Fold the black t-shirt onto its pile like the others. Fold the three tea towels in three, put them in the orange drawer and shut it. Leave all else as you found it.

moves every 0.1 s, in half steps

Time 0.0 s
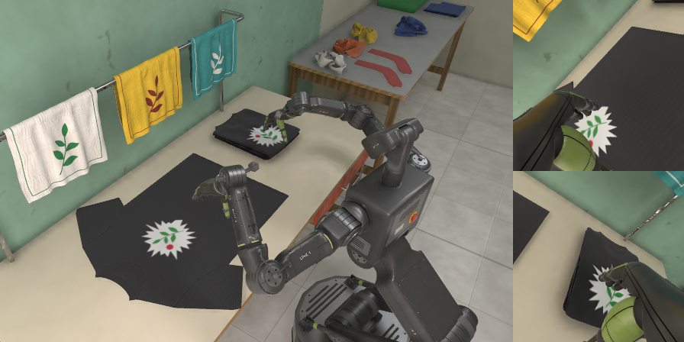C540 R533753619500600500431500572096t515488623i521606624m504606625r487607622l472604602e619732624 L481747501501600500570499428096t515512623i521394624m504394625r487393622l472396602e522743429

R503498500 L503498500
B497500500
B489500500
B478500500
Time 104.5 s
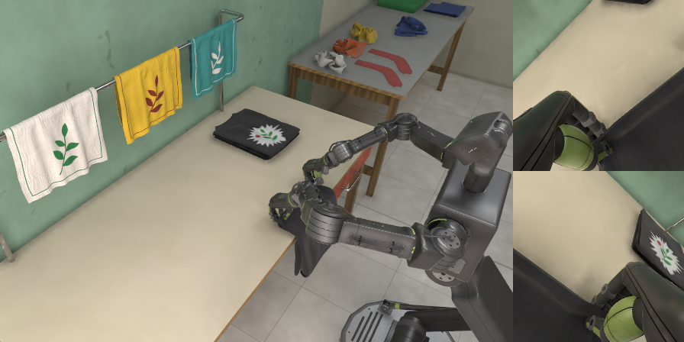C540 R567784578500600501415499553002t514531624i521548625m502548626r487548622l472549609e657727600 L537785531500600501577501436002t518467625i522449626m502451626r487453622l472451610e560704444

R450500532501500504500e472498485 L449498530
R450498532503500506500 L449498530503500503500
R449496533 L449498530504500504500
R449498533504500504500 L449498530504500504500e504516537
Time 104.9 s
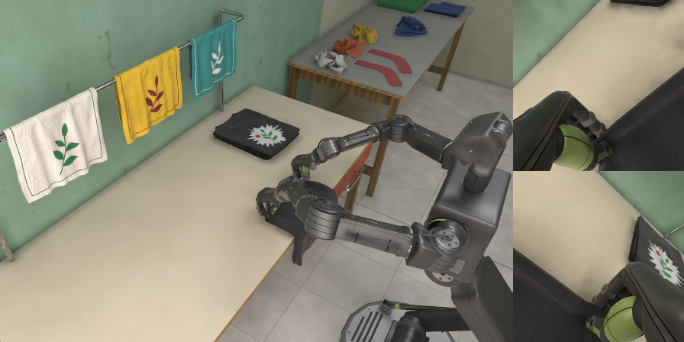C540 R555784585497600502415497553002t514531624i521548625m502548626r487548622l472549609e650727596 L525785538498600502577503436002t518467625i522449626m502451626r487453622l472451610e560708450

R449498533503500506500 L448498532504500504500e507514543
R450498532503500506500 L448496532503500506500e507526540
R450498532504500507500 L450498532503500506500e508534539
R452498530 L452498528505500506500e508532541
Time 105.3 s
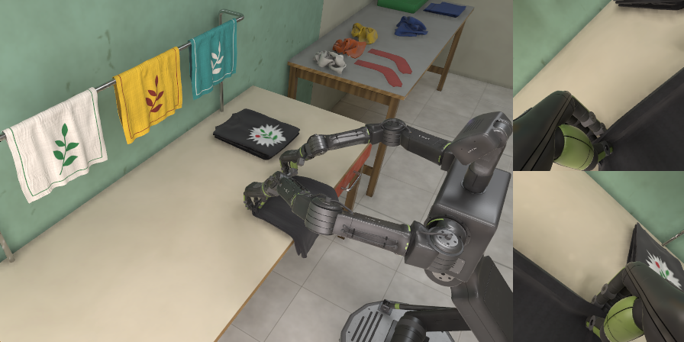C540 R543784593494600504415493553002t514531624i521548625m502548626r487548622l472549609e643728590 L513785545495600504576507436002t518467625i522449626m502451626r487453622l472451610e561713459

R461498525504500504500 L461496522e510526537
R474500516504500504500 L474498516503500503500
R488498508 L487496509
hold
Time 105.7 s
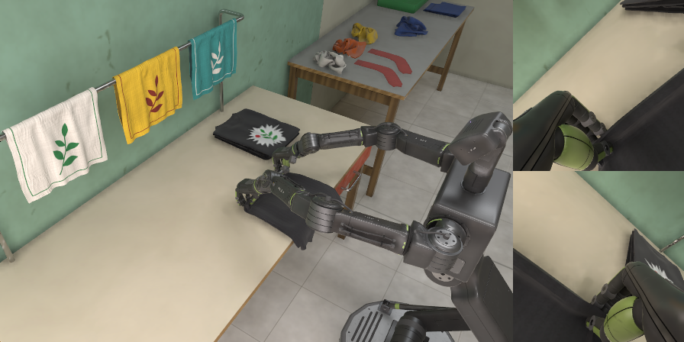C540 R537784597491599506416490553002t514531624i521548625m502548626r487548622l472549609e638729585 L507785549493600506576509436002t518466625i522449626m502451626r487453622l472451610e563717465

L501498499
hold
hold
hold
hold
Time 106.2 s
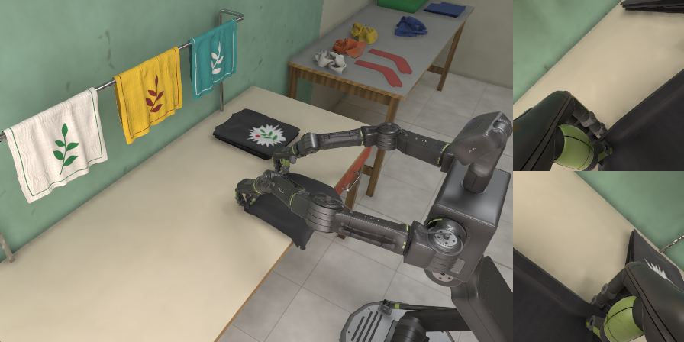C540 R537784597491599506416490553002t514531624i521548625m502548626r487548622l472549609e638729585 L507785549493600507576510436002t518466625i522449626m502451626r487453622l472451610e563717465

hold
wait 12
R499496501t505536484i498480490m503490494r500501500l500501500 L500496500t501462482i496523489m503512494r500499500
R496496504t503523492i499494497m502500498r499509501l498508501 L497496503t499477491i498509496m502502497r500492501l497492501
R496496504t501500499i500515501m502518500r499521501l498520501 L494496503t497502499i499488500m500487500r500482501l497480501
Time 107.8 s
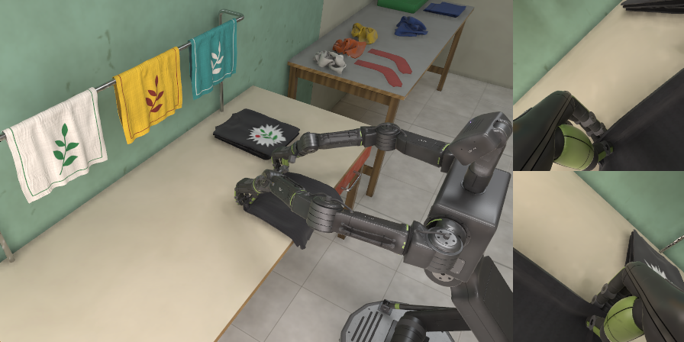C540 R536784598491599506416490553003t514532624i521550626m503551626r487553622l471553610e638729585 L506785550493600507576510436003t519466625i522447626m506448626r487448623l471447610e563718466

R496496504t501486501i500526501m501525500r499525501l500526500 L494496503t496516500i500477500m498478500r499475501l500473500
R494496503t501482501i500524499m501520499r501516499 L497494503t496520500i499478499m499476499r501482499
R494496503t500482501i500519498m501514499r501509499l502511499 L497494503501500501500t497518500i499482499r501492498l503491499
R496494501t500494500i500507499m501506500r501505499l501505499 L497496503t499506500i499493499m500493499r501494499l502496499
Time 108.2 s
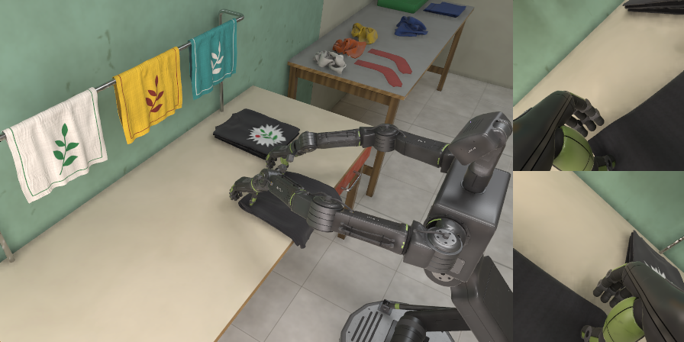C540 R534784599491599506416490553046t515516624i521577625m504575625r487574622l472577610e636729583 L504784551492599507576510436046t514484624i521423625m504423625r488428622l472423610e564719467

R496494501t500499500i500501500 L498496504i500499500
Rt500502500 L500496503t501498500
hold
hold
hold
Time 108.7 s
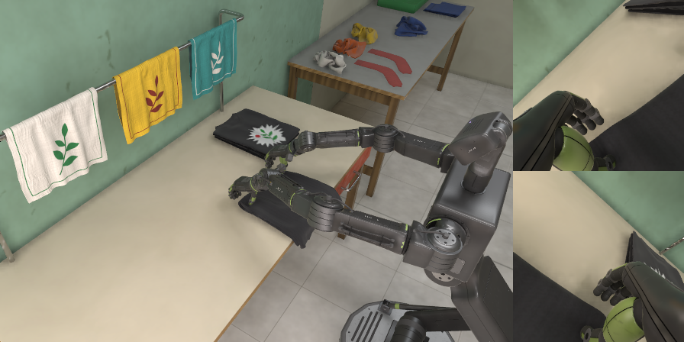C540 R533783599491599506416490553045t515517624i521576625m504577626r487577622l472579609e635729582 L503784552492599507576510436045t515483624i521424626m504423625r488424622l473421609e565720469

R504480499t500491500i500510501m500509500r500510500l500510500 L503480497t500509500i500491500m500491500r500490500l500490500
R506460497t500479500i500522500m500520500r500519501l501517498 L504460496t500521500i500479500m500480500r500479500l500483497
R512438492t500479500i500518500m500521500r500519500l501516497 L513438491t500521500m500479500r500480499l500484496
R523428487501500504500i500513499r500514499 L525430486503498503500i500487500r500486499
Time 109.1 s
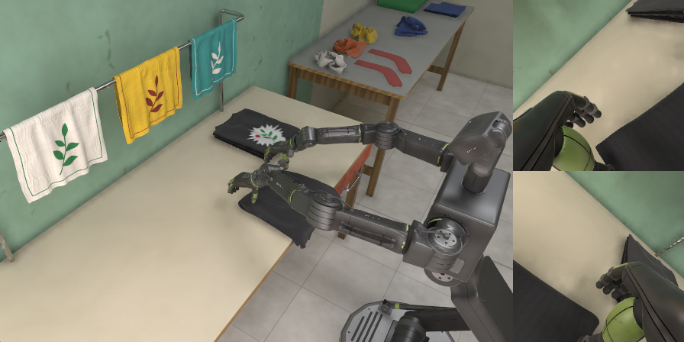C540 R534776598491599506416489553080t515500625i521595626m504594626r487593623l473595607e637726584 L504777551492599507576511436080t515500625i521406626m504406626r488406622l473406607e564715466

R541434476505500509500l500505498e542466543 L541434476505498509500e492430447
R555448466509500513500 L558448466509496513500i500498500l500498499
R566462459512500519500 L569462456515494516500
R570470458513500520500 L573472455516494518500l500499500
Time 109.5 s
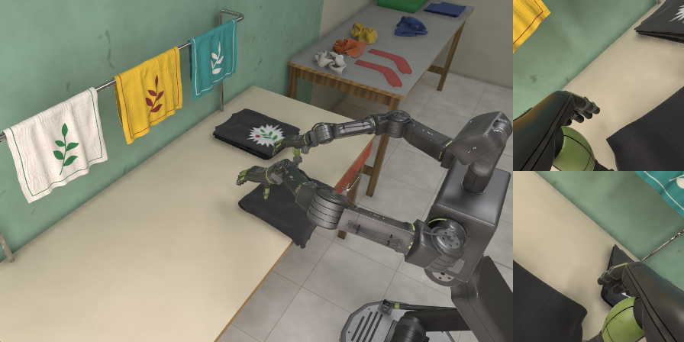C540 R545764592481597512418477552090t515494624i521599625m504599626r487600622l472599605e649720595 L515765544482597514576523440090t515505624i521401626m504401625r488400621l472402605e562700451

R570478455513500520500e555498536 L574480457515496519500
R571486454515500522500 L574486457515496519500l500499500
R573492452513500523500 L574492457516494521500e494514454
R573500452513500523500 L574498457517494522500e493518463
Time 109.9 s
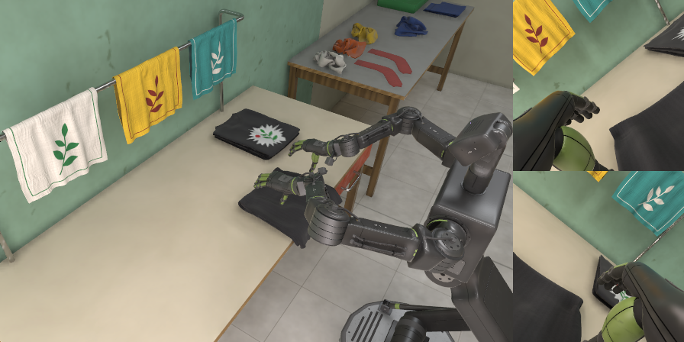C540 R560761582464591523423458548090t515494624i521599625m504599626r487600622l472599605e661721602 L530761535466591525573542446090t515505624i521401626m504401625r488400621l472401605e561700438

R571504457516500523500 L573504458516494523500e493528477
R571508457516500523500 L571510457516494523500e493536490
R569508456516500526500 L570510458517494525500e494538503
R567510455516500526500 L570512458516494523500e495542515
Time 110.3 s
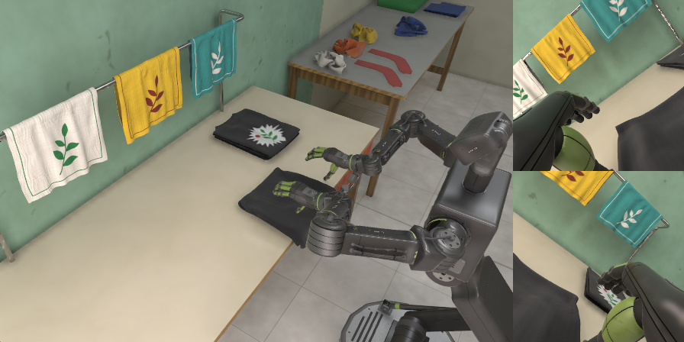C540 R575761573448579533433438542090t515494624i521599625m504599626r487600622l472599605e667728604 L545762526449579535565562456090t515505624i521401626m504401625r488400621l472401605e559707434

R569512456516500523500 L570514458514494525500e493556520
R569512456517500525500 L570516458516496526500e494576517
R569520456517500525500 L570524458514498525500
R567526455516500523500e504570483 L567528458513498523500e505606509
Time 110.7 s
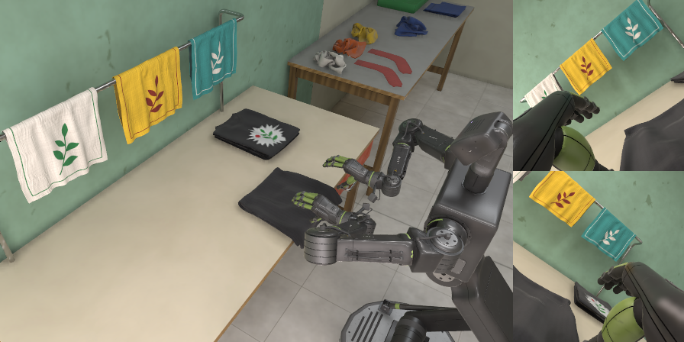C540 R589764564434563541447422533090t515494624i521599625m504599626r487600622l472599605e668737603 L560764517435563542553578467090t515505624i521401626m504401625r488400621l472401605e558720438

R564536458515500522500e517588477 L566538459513498523500e513622499
R561546460515500522500e528596472 L561550460513498523500e526624490
R560552462513502520500e537594466 L560556464512498522500e538626476
R554554464512502519500e544586465 L555556466509498519500e547618465
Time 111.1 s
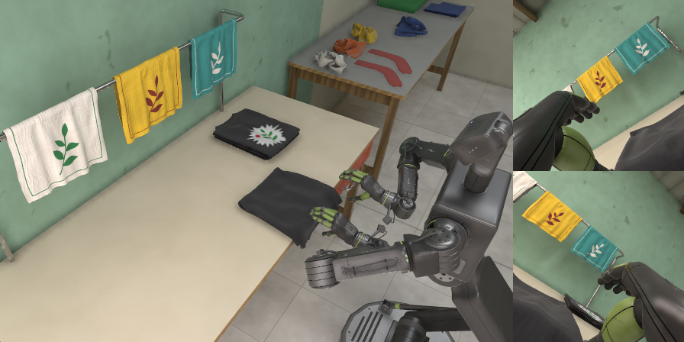C540 R603772556425546547461411525090t515494624i521599625m504599626r487600622l472599605e674757597 L573773509425546548540589476090t515505624i521401626m504401625r488400621l472401605e563747435

R542546472509500513500e544566471 L542546472508500515500e541586468
R529532479507498510500e536544478 L530532483507502510500e532556476
R515516489e520522487 L517516492503500506500
R506504497501500501500
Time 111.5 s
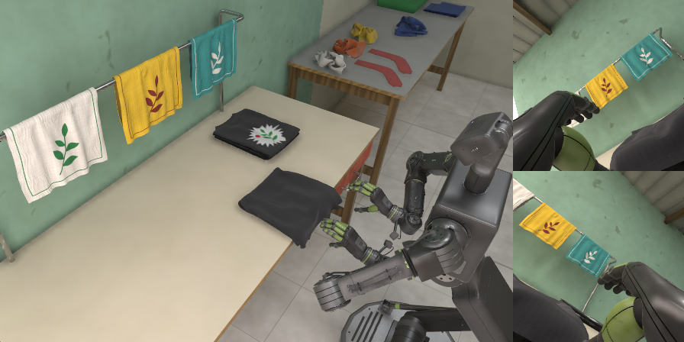C540 R609780551421537549468407520090t515494624i521599625m504599626r487600622l472599605e681767592 L580780505422538549532593480090t515505624i521401626m504401625r488400621l472401605e570761430

L500500500500500500500
hold
hold
hold
R499500501 L500500500
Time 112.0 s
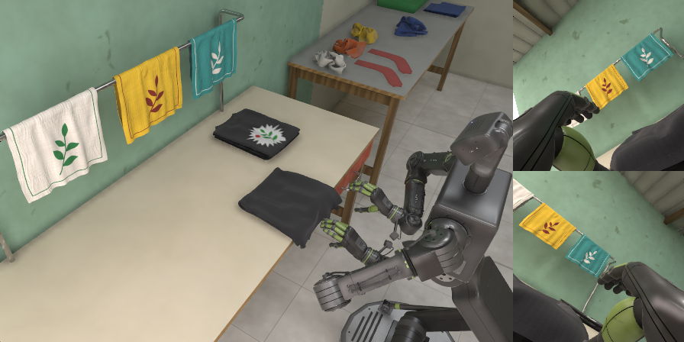C540 R609780551421537549468407520090t515494624i521599625m504599626r487600622l472599605e682767592 L580781505422538549532593480090t515505624i521401626m504401625r488400621l472401605e570761430

R496500501 L497500500
hold
hold
hold
R497494514497500497500t500511500i500488500m500490500r500489500l500492504e518494508 L487494498497500497500t500489500i500509500m500510500r500511500l500509504e500496479
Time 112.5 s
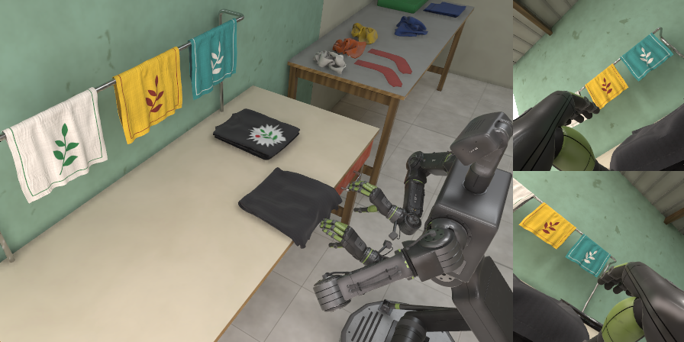C540 R609780552421537549468407520090t515494624i521599625m504599626r487600622l472599605e681767592 L580781505422538549532593480090t515505624i521401626m504401625r488400621l472401605e570761430

R491488532495500491500t500512500i500487500m500489500r500488500l500490504e536486516 L470488497496500493500t500488500i500511500m500512500r500513500l500510504e501490456
R488482549494500487500t500511500i500488500m500489500r500488500l500491503e550476525 L453482496492500488500t500489500i500509499m500512500r500512500l500511503e500478438
R483478562491500484500t500510500m500489500r500490500l500492501e548460532 L439478496491500484500t500490500i500509500m500511500r500506500l500509501e500470429
R480478570488500481500t500504500i500494500m500495500r500495500l500494500 L434476496489500483500t500496500i500508500m500505500r500505500l500505500e496460433
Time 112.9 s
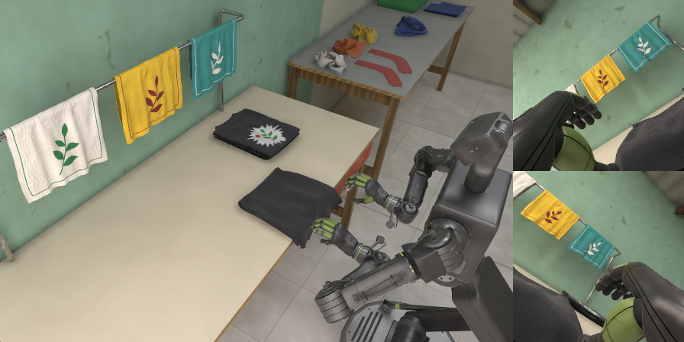C540 R606777562425547547460412525063t515508625i521585625m504586626r487586622l473588609e691762598 L570778505425547547540588475064t515492625i521413626m504415625r488414621l472414609e570757418

R477478570487500480500t500504500m500495500r500495500l500495500 L434476496487502480500t500497500i500504500m500505500r500505500l500503500
R479480566485500478500t500503500m500497500 L435478497485500478500t500497500i500503500r500504500
R480484559485500478500t500508499i500497500m500496499 L441484500486500475500t500492499i500502499m500503499
R479490549486500475500t500502499i500499500m500499499 L449490503486500475500t500498500i500502500m500501500
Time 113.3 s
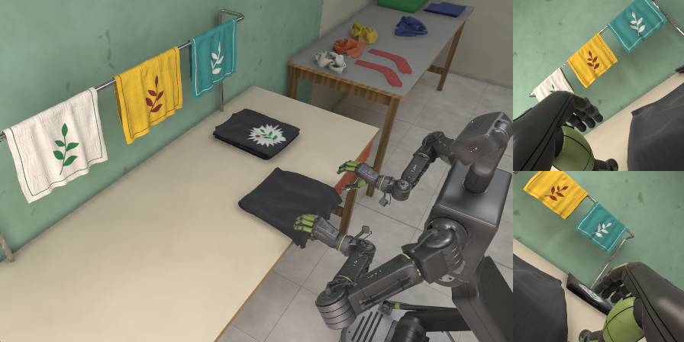C540 R601774576435564541446423534052t515513625i521581625m504580626r487581622l472583609e697749604 L556775504435564541554577466053t515487625i521419626m504419625r488419621l472417609e568745408

R480496540484500474500t500508499i500494500m500497499 L459494505486500475500t500492499i500505499m500503499
R483498535484500474500t500497500i501500500m500501500 L464498505484500477500t500502500i501500500m500499500
R484500533486500475500 L467500506483500475500i500499500m500499500
R486504529484500477500i500503500e495466510 L471502504484500474500e491464505
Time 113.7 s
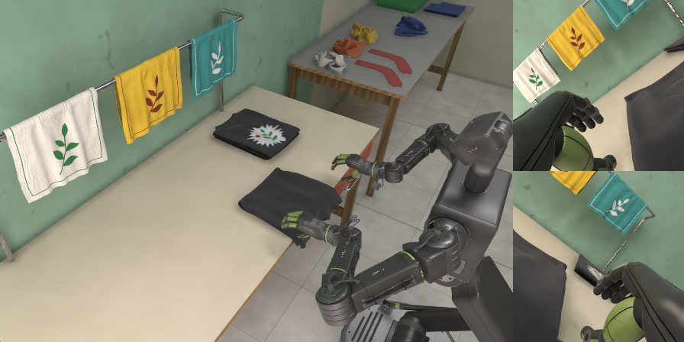C540 R597774584449579533432439542049t515515624i521579625m504580625r487581622l472583609e698741607 L547775505449580532567560457049t515484624i521421625m504420625r488419621l472417609e567737406

R486506526483500475500 L473504506484500474500
R486506523484500474500 L474506504484500474500
R489508521484500474500 L477508505486500475500
R489510518484500474500 L481508506486500475500
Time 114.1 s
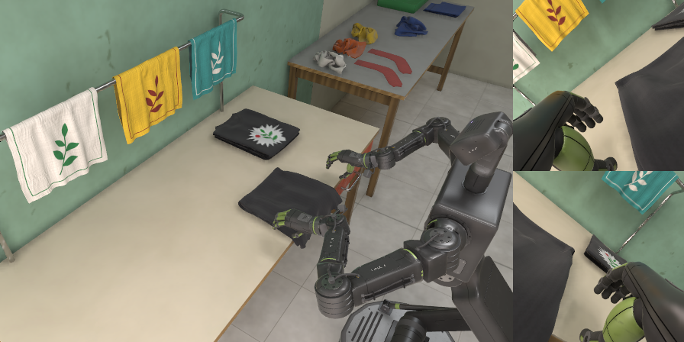C540 R594776590466591522423459548052t515513624i521580625m504580625r487581622l472583609e695735609 L542777506466591522577541452052t515486624i521420625m504419625r488419621l472417609e565731408

R491512514486500475500 L486510505483500475500
R491514511486500475500 L488514505483500475500
R490518507483500475500 L488518505486500475500
R490528504483500475500 L491528505486500475500e490488528
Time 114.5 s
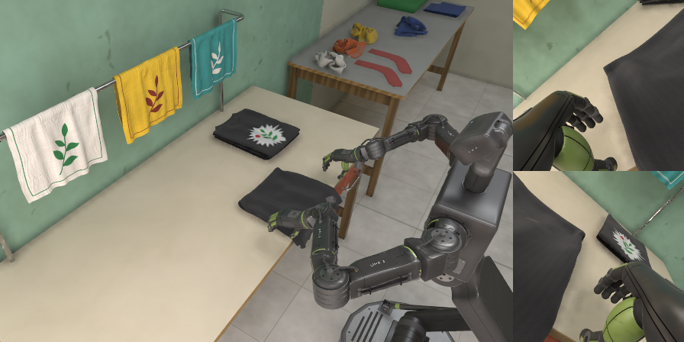C540 R593781592484598510417481552052t515513624i521580625m504580625r487581622l472583609e690732609 L539781507484598510583519448052t515486624i521420625m504419625r488419621l472417609e563728413

R491534502486500475500 L494534505486500475500
R496532501490500480500 L497534506487500480500
R499524499491500487500e479496498 L500526503491500487500
R497514494 L503512503496500493500
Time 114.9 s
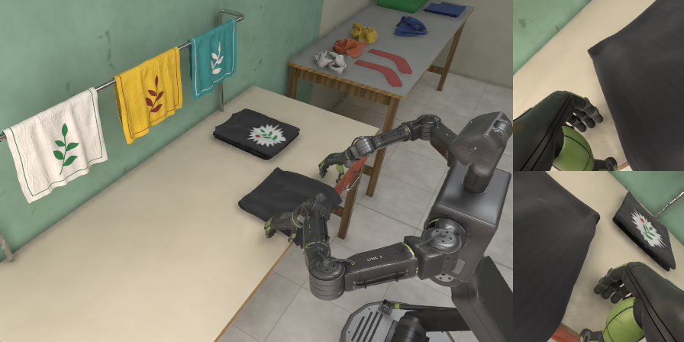C540 R591788592499600500415499553052t515513624i521580625m504580625r487581622l472583609e684732608 L539789508499600501585501447052t515486624i521420625m504419625r488419621l472417609e561727418

R496502490499500499500 L505502506
R494498484 L508498509
R490498480 L509498510
R488498478 L511498512
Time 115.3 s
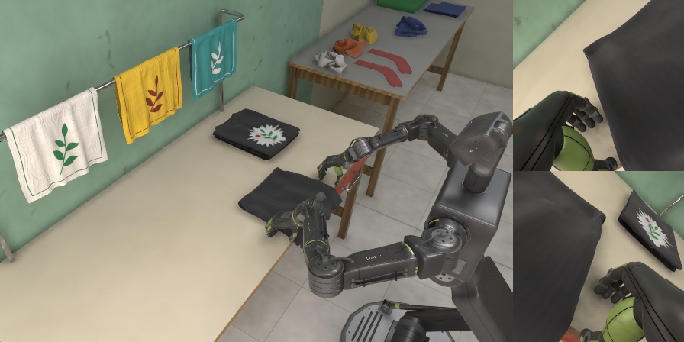C540 R590788589500600500415500553052t515513624i521580625m504580625r487581622l472583609e681732608 L540789510501600500585500447052t515486624i521420625m504419625r488419621l472417609e560728420

R490498480 L509498513
R488498478 L511498515
R490498480 L509498513
R490498480 L511498512
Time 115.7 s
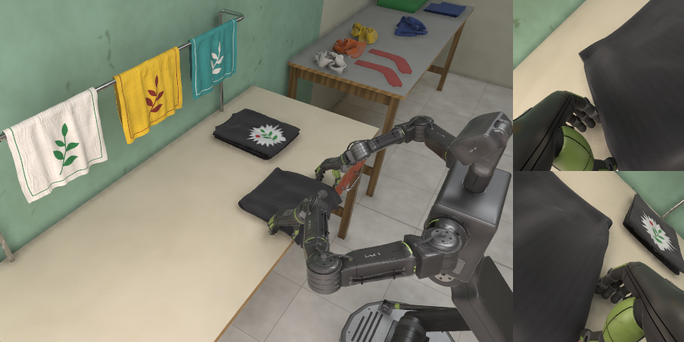C540 R587788585500600500415500553052t515513624i521580625m504580625r487581622l472583609e677733607 L542789513500600500585500447052t515486624i521420625m504419625r488419621l472417609e560728423

R488498478 L511498512
R488498478 L512498513
R488498481 L509498513
R488498481 L509498513
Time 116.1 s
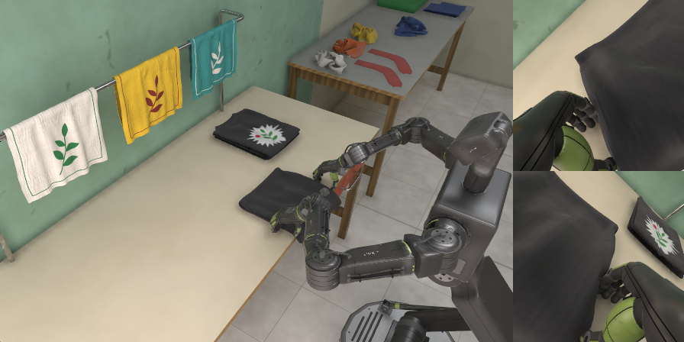C540 R584788580500600500415500553052t515513624i521580625m504580625r487581622l472583609e672734605 L544789516500600500585500447052t515486624i521420625m504419625r488419621l472417609e559729426

R490498480 L509498513
R492498483 L509498510
R495498488 L507498507
R497498494
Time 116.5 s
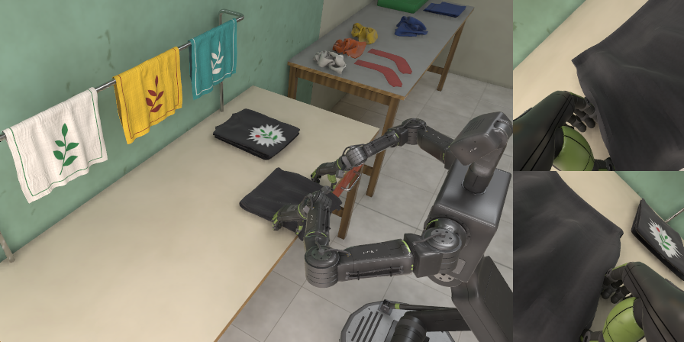C540 R582788577500600500415500553052t515513624i521580625m504580625r487581622l472583609e669735604 L546789519500600500585500447052t515486624i521420625m504419625r488419621l472417609e559730429

hold
Rt500500501
hold
Li501500500
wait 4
R503500500t500499499i500502500m500502500r500502500l500502500 L500498497t500502500i500499500m500499500r500499500l500499500
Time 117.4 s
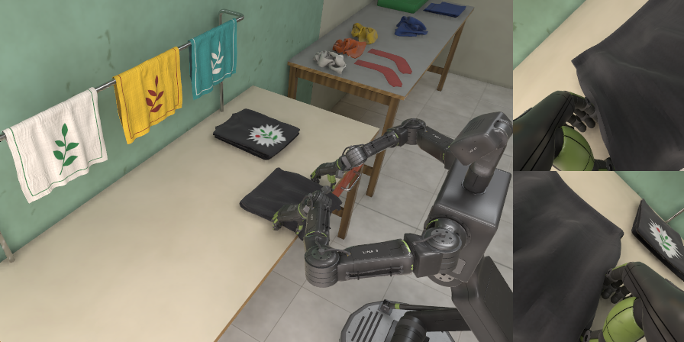C540 R582788577500600500415500553052t515513625i521580625m504580625r487581622l472583609e669735604 L546789519500600500585500447052t515486624i522420625m504419625r488419621l472417609e559730429

R511498512t500485499i500514500m500513500r500514500l500512498 L496498490t500513500i500485500m500487500r500487500l500491499e500494494
R519498526t500479499i500517500m500517500r500516500l500514497 L490496480t500517500i499481500m500483500r500484500l500487497e501488483
R531494545r500513500 L482492465i499486500r500486500
R539488554503500503500t500494500l500504498e553482517 L476488456501500504500l500493497
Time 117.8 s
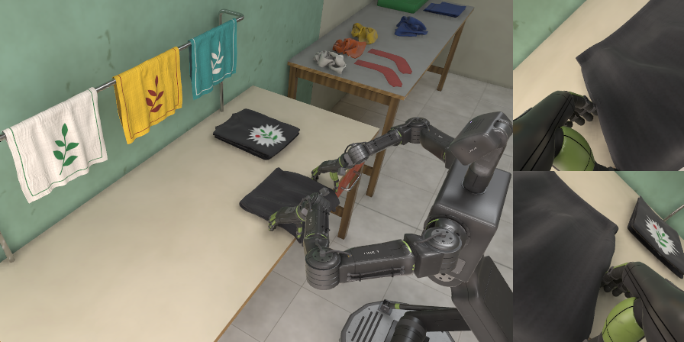C540 R585788583500600500415500553086t515495624i521596625m504596625r487596622l472596606e675734606 L543789515500600500585500447083t515501624i521403626m504404625r488404622l472406607e560728425

R538476544508500512500t500501500 L483478458506500513500r500498500l500497499
R534466531513500520500 L492468461513500520500
R529466517514500525500t500502500l500501500 L500466470516500523500
R524470508516502526500 L503470476514500525500
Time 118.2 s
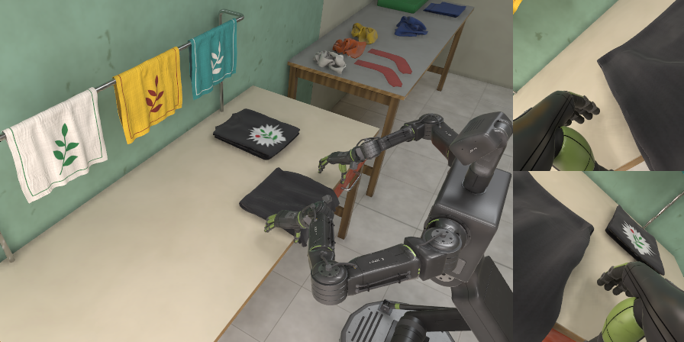C540 R592782591487599508416484552087t515496624i521597625m504598625r487597622l472598605e688732609 L540783507487599509584516447086t515504624i521403626m504403625r488402622l472402606e562727413

R520474504517502525500 L505476482516500526500l500499500
R518478502517500525500 L509480483516500526500
R519486497514500525500 L512484484516500523500
R519492491514500525500 L515490487517500525500
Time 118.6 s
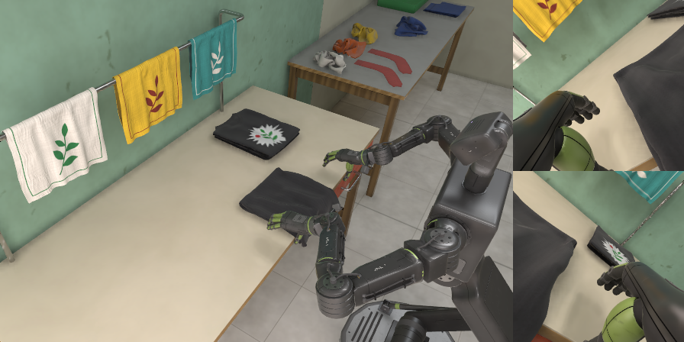C540 R596778592468593520422462549086t515497624i521597625m504598625r487598622l472598606e697734609 L541779504468593520578537451086t515504624i521403626m504402625r488402622l472403606e565730406

R520496487516500526500 L519498488516500526500
R522500485517500525500 L523502487516500526500e510522488
R525504480516500526500 L529504484516500526500
R528504477516500526500 L532504484516500526500
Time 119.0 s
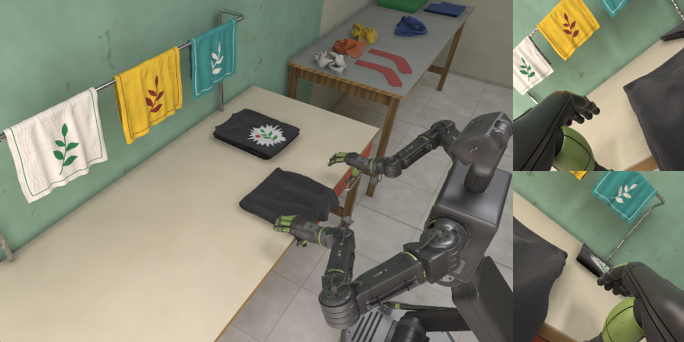C540 R600777589451582531431442544086t515497624i521597625m504598625r487598622l472598606e702739607 L545778501451582531569558456086t515504624i521403626m504402625r488402622l472403606e568736402

R531506475517500525500 L535506485516500526500
R530504473517500525500e509524492 L537506485516500526500
R528506472516500526500 L539506486517500525500
R527508470517500528500 L540508488517500525500
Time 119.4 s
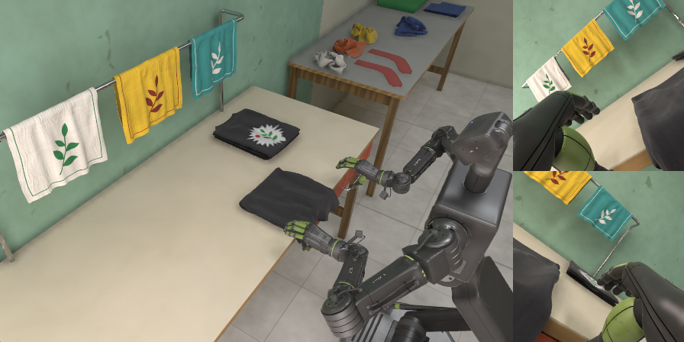C540 R606779583437566540444425535086t515497624i521597625m504598625r487598622l472598606e705745605 L552779498437566540556575465086t515504624i521403626m504402625r488402622l472403606e571744401

R525510469516500526500 L539510489516500526500
R523512466516500526500 L540512493516500526500
R516518455517500525500 L544520503516500526500e507550534
R507526445517500525500 L548526513516500526500e508556547
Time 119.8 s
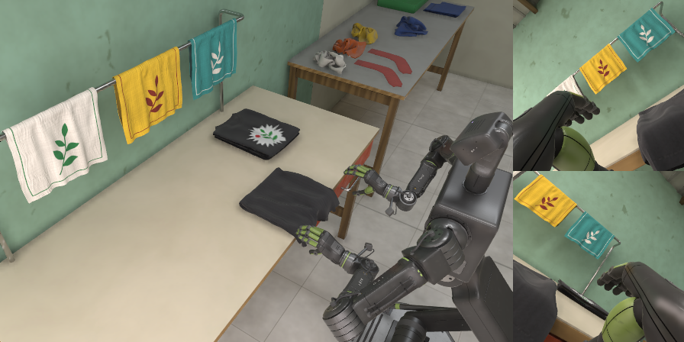C540 R610781575425547547460412525086t515497624i521597625m504598625r487598622l472598606e703755601 L561782497425547547540588475086t515504624i521403626m504402625r488402622l472403606e573754405

R497532438516500523500 L550532522514500525500e515564554
R492534435513500520500 L551534526513500520500e525568548
R490534433511500517500 L550536531511500517500e541572536
R487532436511500517500 L547534530509500516500e550570528
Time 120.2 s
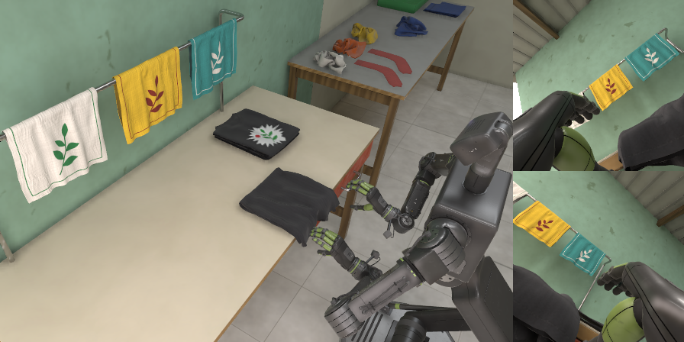C540 R609788561419529551475404515086t515497624i521597625m504598625r487598622l472598606e694770592 L572789503419529551525596484086t515504624i521403626m504402625r488402622l472403606e579769415

R490526447509500513500e482552451 L537528523509500513500e546556518
R492520461505500509500e495538462 L526520517505500509500e536540510
R497510481 L514508509e520520504
L506502503501500501500
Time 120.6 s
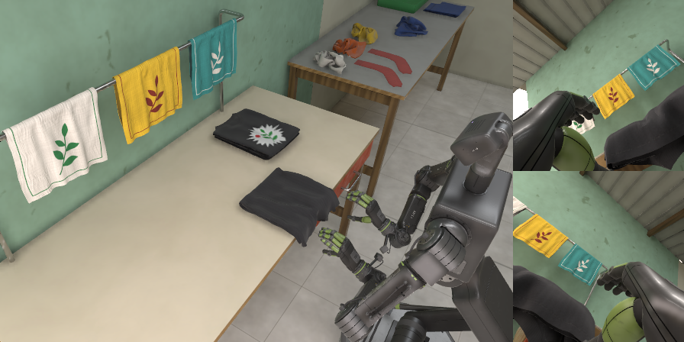C540 R607793553417521552483402511086t515497624i521597625m504598625r487598622l472598606e691779583 L578793507417521552518598489086t515504624i521403626m504402625r488402622l472403606e587778418

hold
hold
R497480503497500497500t500495500i500505500m500505500r500506500l500504498 L496480501497500497500t500506500i500495500m500495500r500494500l500495497
R493460504496500493500t500491499i500509499m500509500r500508500l500506496 L491460502496500493500t500509499i500494499m500491500r500491500l500493496
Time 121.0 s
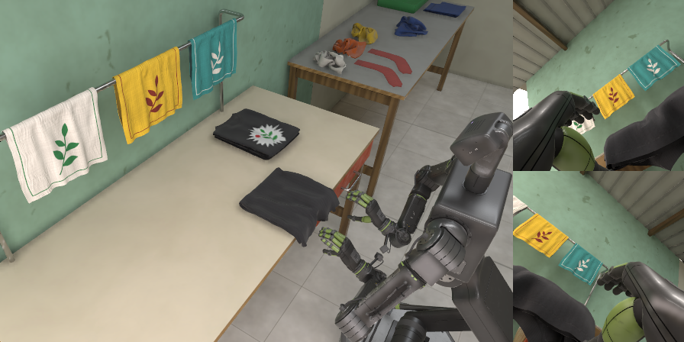C540 R606791553417522552482402512089t515495624i521599625m504599625r487599622l472599605e691778584 L578792508417522552518598489089t515505624i521401626m504401625r488401622l473403606e587778418

R488440508493500490500r500507500 L488440505492500488500i500493498r500493500
R485428511491500487500r500504500 L485426508489500485500r500496500l499494497
R481426515489500483500e492466529 L478424512489500483500r500499500e469464493
R474432516488500478500 L472432514488500478500e467464500
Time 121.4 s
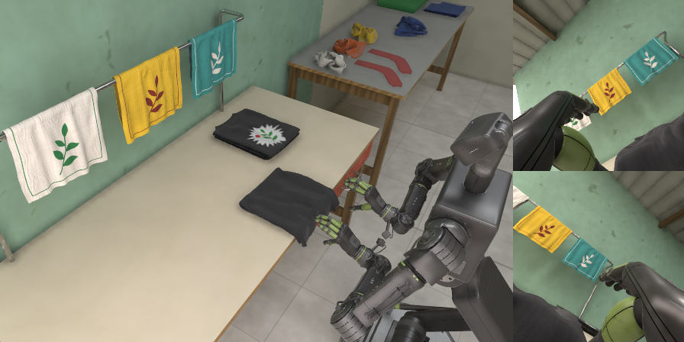C540 R603777555421534550471406518096t515488623i521606624m504606625r487607622l473601604e690772590 L575778509420534550529594482096t515512623i520398626m504394625r488393622l472397603e582771415

R468450518486500475500 L468450518486500475500e471468504
R467470520484498477500 L467470520484500477500
R464480522484498477500 L464480522484500477500
R461482525484500474500 L462482524486500475500
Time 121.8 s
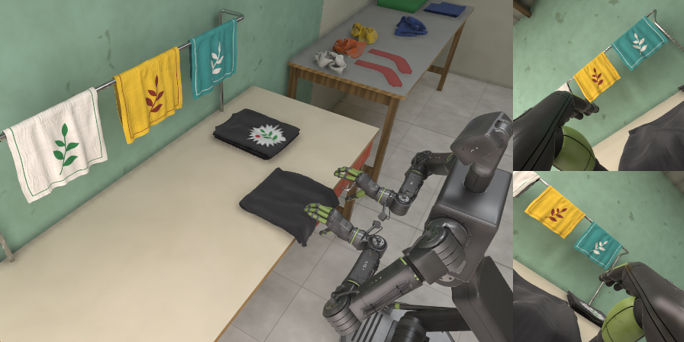C540 R596770559428554545454416528096t515488623i521606624m504607625r487607622l473601604e686766594 L567771514428554544546584471096t515512623i520398625m504394625r488393622l472396602e576765417

R458484525484500474500 L461484525486500475500
R458488525486500475500 L456486526484500474500e471466521
R456490526486500475500 L455488528484500474500e471464521
R456490526483500475500 L458488528486500475500e475466523
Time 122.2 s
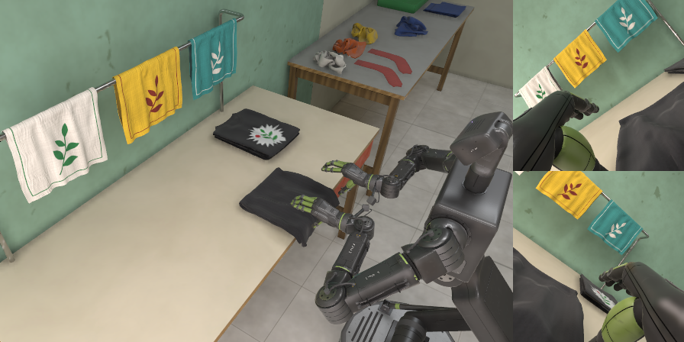C540 R586768565441571538439430537096t515488623i521606624m504607625r487607622l473601604e679761597 L558769519441572537561570462096t515512623i520398625m504394625r488393622l472396602e570758421

R456490526483500475500 L458490528484500477500
R456492526486500475500 L458492525483502475500
R458494525486500475500e463468507 L458494525484500474500
R458496525483500475500e464468505 L459496526486500475500
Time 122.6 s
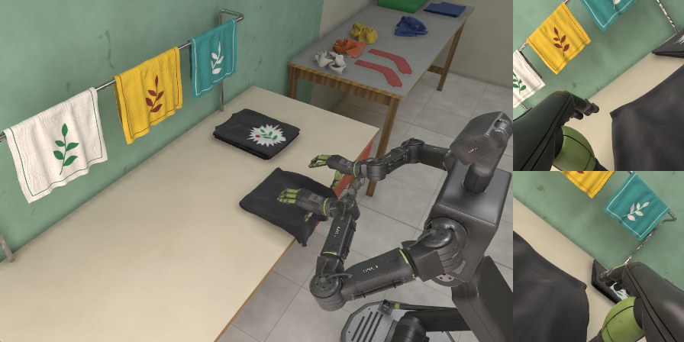C540 R577767571456585528428448545096t515488623i521606624m504607625r487607622l473601604e671754598 L548768525456586527573552454096t515512623i520398625m504394625r488393622l472396602e566752427

R456500526483500475500e465472500 L458500528486500475500
R456504526486500475500 L455504528484500474500
R456510526486500475500 L456508526484500474500
R456514526484500477500 L458512528486500475500
